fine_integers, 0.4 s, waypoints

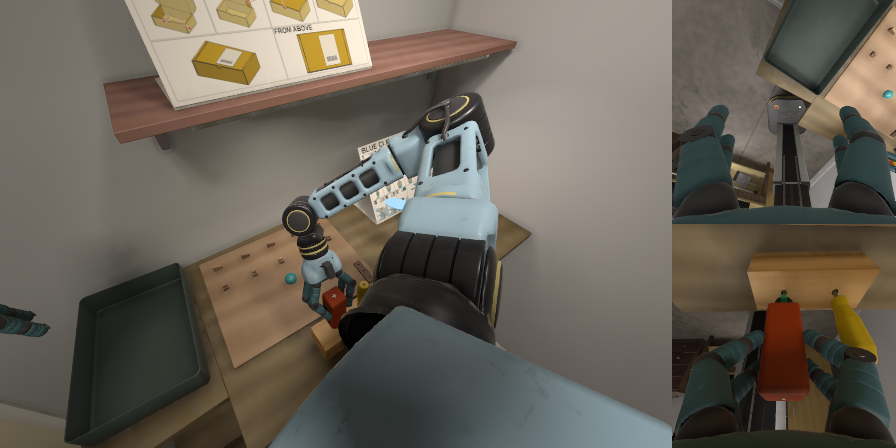R 232 -329 985, -44 23 -87, -46 -89 0, 37, tips 18 -27 130, 19 26 130, -19 27 130, -19 -27 131. L 510 46 1206, 0 0 -100, 0 -100 0, 112, tips 19 66 131, 19 -66 131, -19 -66 131, -19 66 131. Base. Head -62 45. Camera 92 -73 1535, 33 -62 -71, -88 -47 0
23232,-32939,98500,-28416,6960,7593,3709,1837,-2682,13002,1857,2647,13029,-1857,2653,13035,-1857,-2683,13073,51035,4604,120624,-31399,-2,28,11170,1857,6610,13104,1857,-6608,13104,-1857,-6608,13104,-1857,6614,13101,0,0,0,-10813,7842

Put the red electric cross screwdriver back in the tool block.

23202,-32970,98470,-28421,6957,7603,4596,1837,-3182,13002,1857,3047,13029,-1857,3053,13035,-1857,-3083,13073,51033,4556,120721,-31408,4,5,11170,1857,6610,13104,1857,-6608,13104,-1857,-6608,13104,-1857,6614,13101,47,56,6,-10811,7842
